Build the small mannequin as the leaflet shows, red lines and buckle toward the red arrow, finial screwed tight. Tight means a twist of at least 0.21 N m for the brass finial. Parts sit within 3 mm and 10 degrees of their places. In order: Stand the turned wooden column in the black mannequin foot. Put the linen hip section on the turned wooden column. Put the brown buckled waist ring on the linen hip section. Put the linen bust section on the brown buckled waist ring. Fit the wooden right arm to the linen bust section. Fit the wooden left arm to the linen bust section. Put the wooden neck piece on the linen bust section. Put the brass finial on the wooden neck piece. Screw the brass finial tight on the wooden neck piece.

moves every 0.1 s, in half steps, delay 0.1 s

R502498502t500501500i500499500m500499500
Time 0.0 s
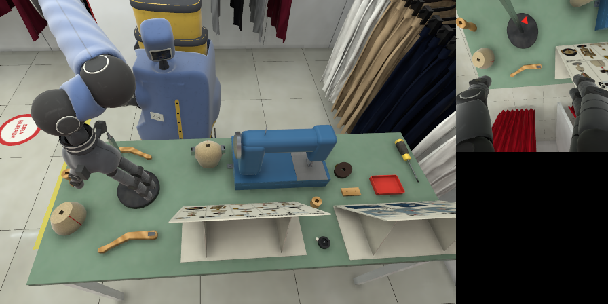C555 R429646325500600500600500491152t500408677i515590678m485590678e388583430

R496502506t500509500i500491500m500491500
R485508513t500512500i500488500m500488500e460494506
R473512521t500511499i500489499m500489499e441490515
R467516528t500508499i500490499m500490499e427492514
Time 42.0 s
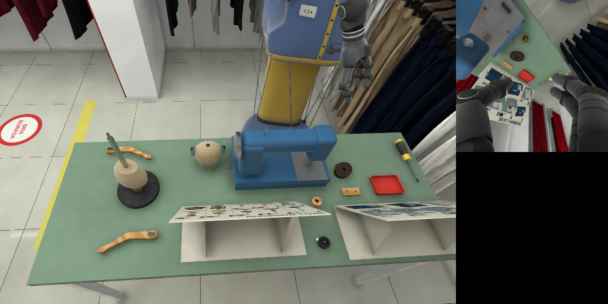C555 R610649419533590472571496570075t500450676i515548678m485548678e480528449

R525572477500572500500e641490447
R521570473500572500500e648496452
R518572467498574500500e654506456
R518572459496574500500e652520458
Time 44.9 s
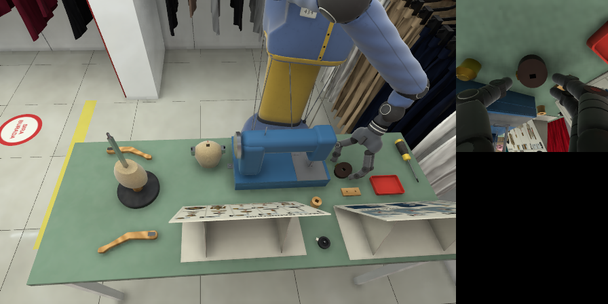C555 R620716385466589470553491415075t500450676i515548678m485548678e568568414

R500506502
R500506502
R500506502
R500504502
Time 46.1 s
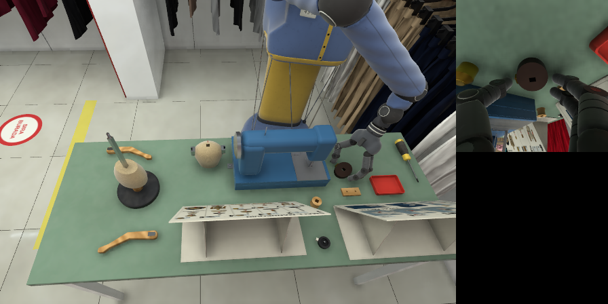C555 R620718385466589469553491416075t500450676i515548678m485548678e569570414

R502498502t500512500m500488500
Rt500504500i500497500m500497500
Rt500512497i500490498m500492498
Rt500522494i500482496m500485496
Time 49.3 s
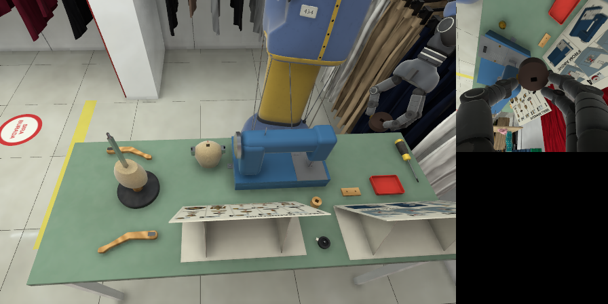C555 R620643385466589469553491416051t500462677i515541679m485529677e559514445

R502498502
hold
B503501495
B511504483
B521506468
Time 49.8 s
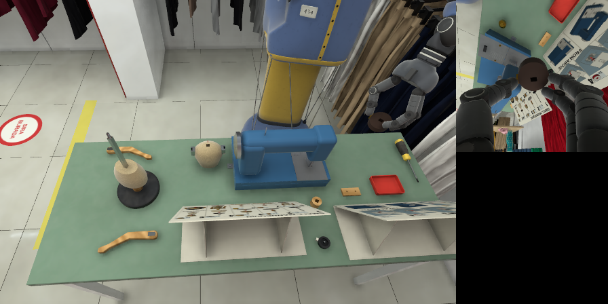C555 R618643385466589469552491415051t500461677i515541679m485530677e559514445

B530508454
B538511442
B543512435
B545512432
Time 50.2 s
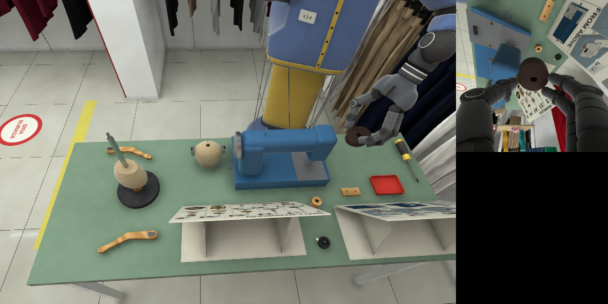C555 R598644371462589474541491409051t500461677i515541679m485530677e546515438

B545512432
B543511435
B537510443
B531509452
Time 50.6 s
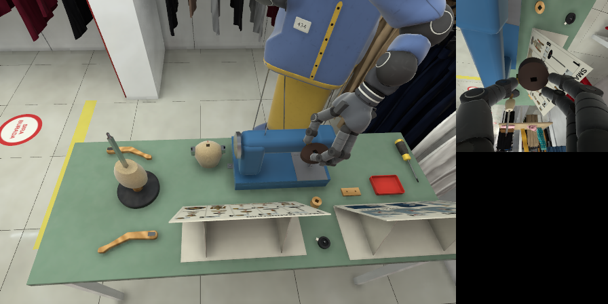C555 R558644354457589483519491402051t500461677i515541679m485530677e525514432

B523507466
B512504483
hold
hold
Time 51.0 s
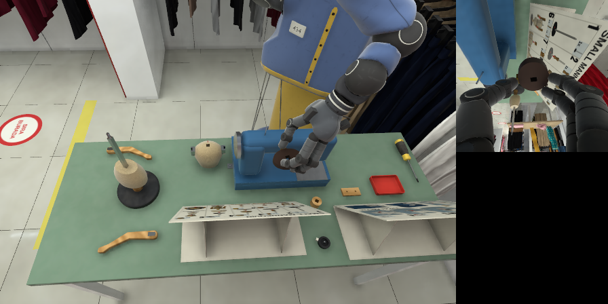C555 R542644350456589487511491401051t500461677i515541679m485530677e513514431

hold
hold
hold
hold
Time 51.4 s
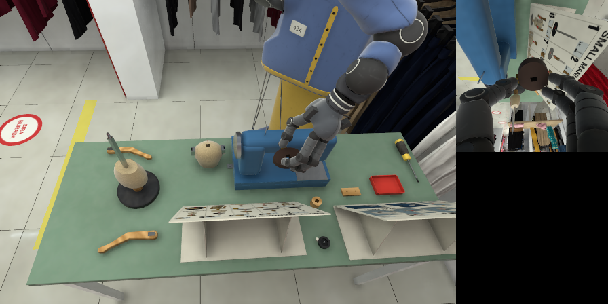C555 R542643350456589487510491401051t500461677i515541679m485530677e513514430

hold
hold
R502480502e517482513
R498462502e530462530
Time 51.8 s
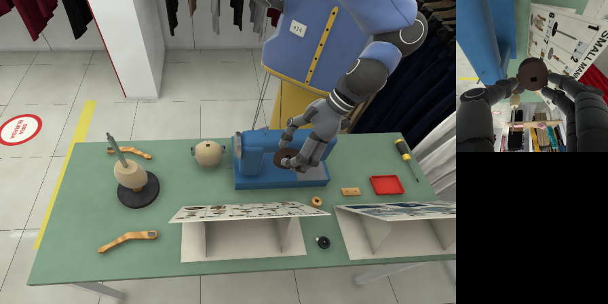C555 R542643350456589487511491401051t500461677i515541679m485530677e513514430

R482450503500502500500e512464535
R460450506500504500500e484476533
R430462508500508500500e457486528
R406476509500510500500i500487497e443494525
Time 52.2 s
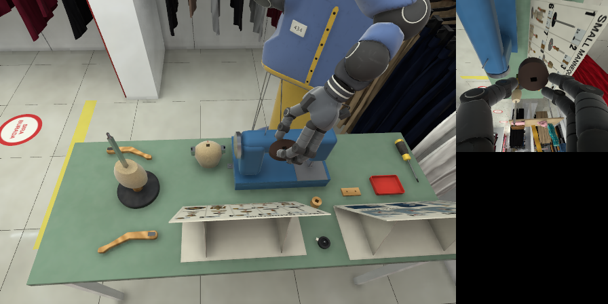C555 R538634351456589488509491401051t500461677i515541679m485530677e516506438

R394484510500512500500e439498525
R394486512500514500500e441500523
R394488512500516500500e443504521
R394490512500516502500e447506519
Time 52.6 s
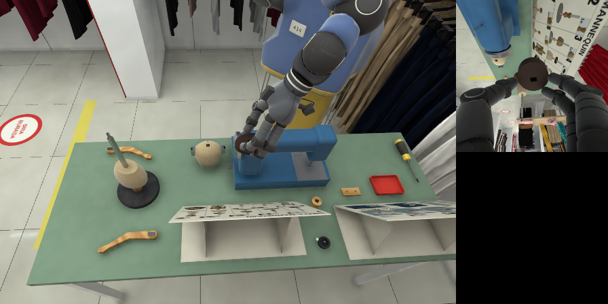C555 R512630353456589492499491400051t500461677i515540678m485530677e503505445

R394490510500518502500t500509498e451508517
R396490509498518502500e453510514
R396490509498518502500e453512514
R396490509500518502500e457512512
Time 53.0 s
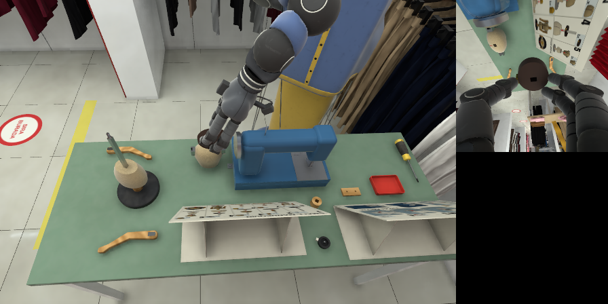C555 R490629356455589497487490401051t500461677i515540678m485530677e491506450

R394490510500518502500e460512510
R396490509500518502500e460514510
R394488512500518502500m500499500e462516508
R394488510500516502500e464518508
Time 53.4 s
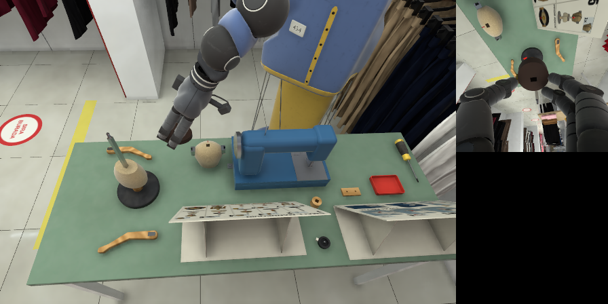C555 R463627358455589505471491405051t500461677i515540678m485530677e481508454

R394488510498516502500e466518506
R398490509498514502500e468520502
R404490509500512502500e470520500
R414492508500510502500e474520495
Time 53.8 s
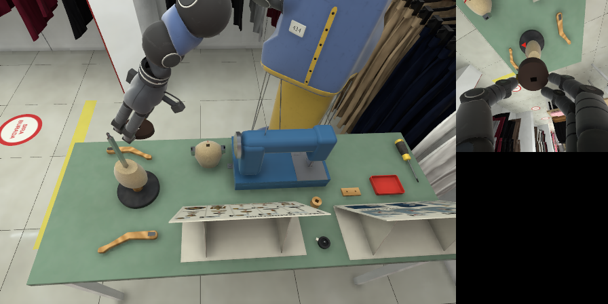C555 R439626361456589510460490409051t500461677i515540678m485529677e473511457

R422492508500508502500e476520497
R434496507500506502500e480520495
R450504505498506502500e482520493
R464514504
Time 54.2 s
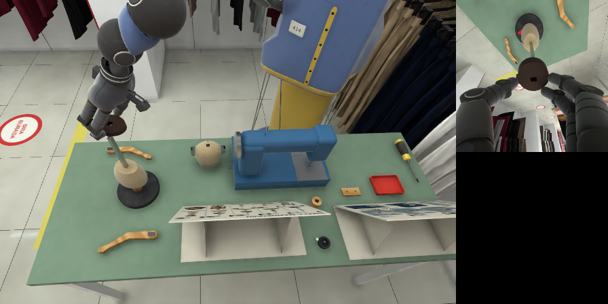C555 R422625363457589513455491411051t500461677i515540678m485529677e468515457

R482518503500502502500
R496516502
R504508500
hold
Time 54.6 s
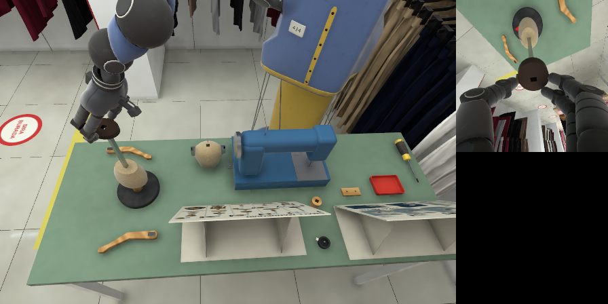C555 R418630363457589513453490412051t500461677i515540678m485529677e465517456

hold
hold
R502498500
R502502500500502500500
R504504502
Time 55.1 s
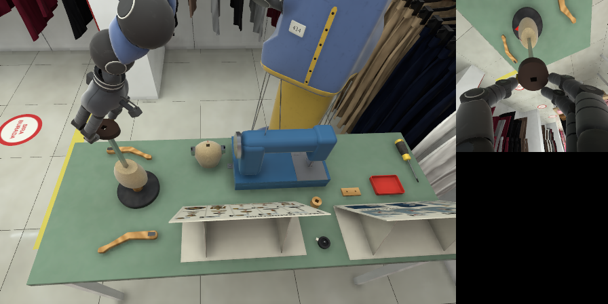C555 R418630363456589513453490412051t500461677i515540678m485529677e465518456

R504506502500502502500
R504506502500502502500
R504506500
R504506500
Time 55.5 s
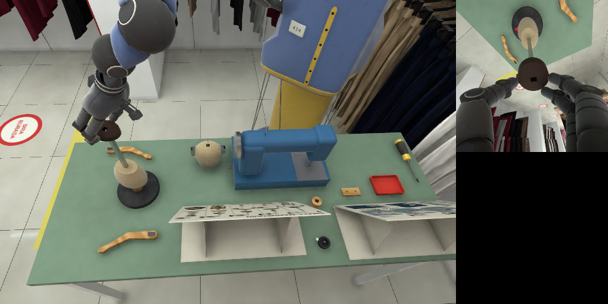C555 R418632363456589514452490413051t500461677i515540678m485529677e465519455

R504506502
R502506502
R502506500
R504508500
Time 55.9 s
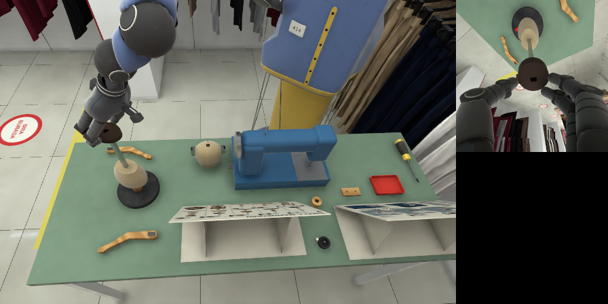C555 R418634363456589514452490413051t500461677i515540678m485529677e464520455

R504508500
R504508500
R502508502
R502508502
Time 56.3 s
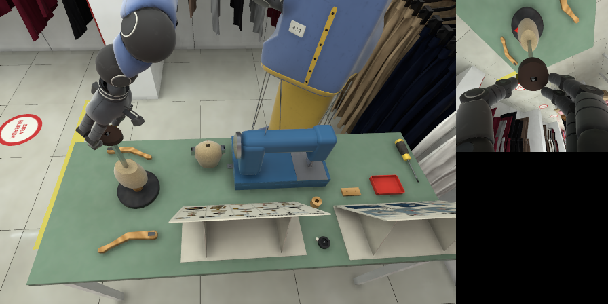C555 R418637363456589514452490413051t500461677i515540678m485529677e463521454

R504508502e501508486
R504504500
R504500500
hold
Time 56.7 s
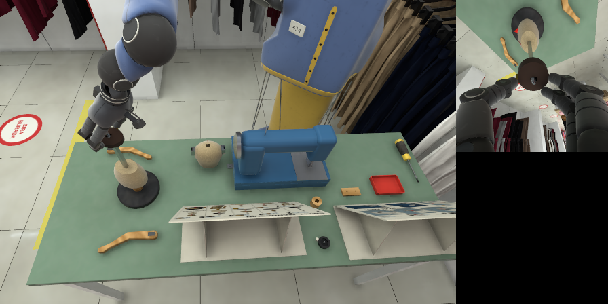C555 R418639363456589514452490413051t500461677i515540678m485529677e463521453

hold
hold
R502516502
R502538500
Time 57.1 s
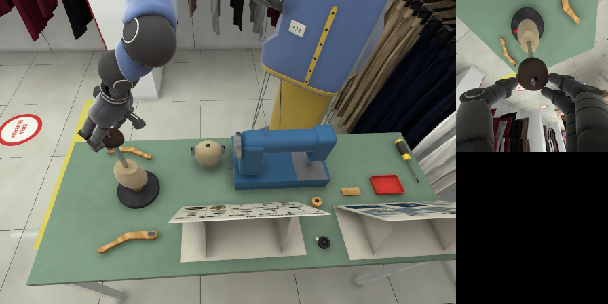C555 R418639363456589514452490413051t500461677i515540678m485529677e463521453

R502556500
R502566500e483540475
R502570500500500500500e485542473
R502568500e469552480
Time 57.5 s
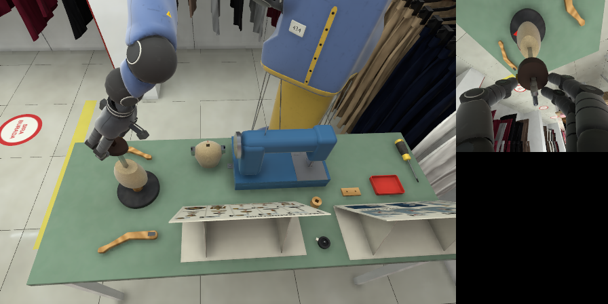C555 R418651363456589515452490413051t500461677i515540678m485529677e460527450

R502562500e455562484
R500556500
R502546500t500511498i500487498
R502540500t500512498m500499500
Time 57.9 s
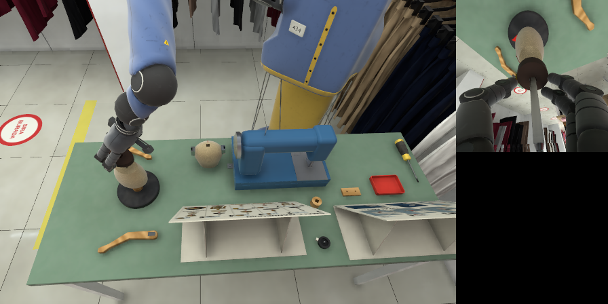C555 R417666363456589515452491413051t500460677i515539678m485529677e453538447

R502532500
R502524500
R502518500
R502512500
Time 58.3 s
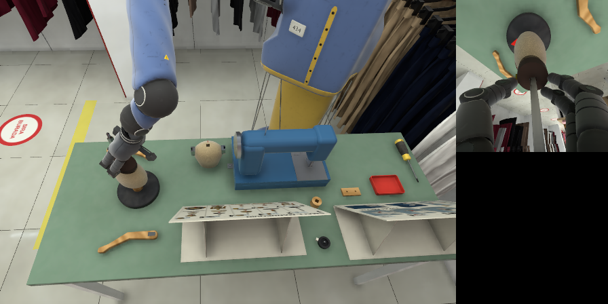C555 R418674363456589515452491413051t500461677i515539678m485528677e451543445

Rt500510498i500488498m500501500
hold
hold
R502498500t500505499i500494499
Rt500501500i500499500m500499500
